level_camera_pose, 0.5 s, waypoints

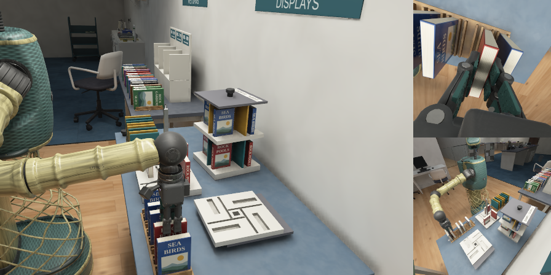R -78 569 717, 0 100 0, 31 0 -95, 20. Base. Camera 725, 1 39 92, 100 -4 0
R480642429500600500531500405020 B500500500

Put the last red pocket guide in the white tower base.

R477613441500600501531501405000
